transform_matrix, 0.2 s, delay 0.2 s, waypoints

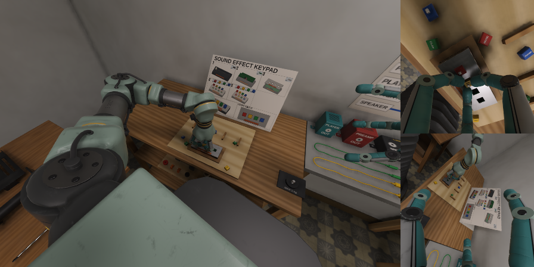R 480 -107 340, 6 87 -49, 91 16 39, 142, tips 0 -82 147, 71 41 147, -71 41 147. L 400 263 31, 1 0 -100, 98 17 1, 14, tips 0 15 132, 13 -7 132, -13 -7 132. Base. Camera 88 47 570, 51 39 -76, 60 -80 0
right matrix: -0.420 0.905 0.061 0.480 0.469 0.159 0.869 -0.107 0.777 0.393 -0.492 0.340; gripper: 0.142; thumb: 0.000 -0.082 0.147; index: 0.071 0.041 0.147; middle: -0.071 0.041 0.147
left matrix: -0.173 0.985 0.008 0.400 0.985 0.173 0.001 0.263 0.000 0.008 -1.000 0.031; gripper: 0.014; thumb: 0.000 0.015 0.132; index: 0.013 -0.007 0.132; middle: -0.013 -0.007 0.132
base: 0.000 0.000 0.000

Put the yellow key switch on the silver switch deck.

right matrix: -0.423 0.904 0.057 0.478 0.469 0.165 0.868 -0.107 0.776 0.393 -0.493 0.341
left matrix: -0.163 0.987 0.004 0.400 0.987 0.163 -0.005 0.263 -0.006 0.003 -1.000 0.034; gripper: 0.000; thumb: 0.000 0.009 0.128; index: 0.003 -0.002 0.126; middle: -0.003 -0.002 0.126
base: 0.000 -0.001 0.000
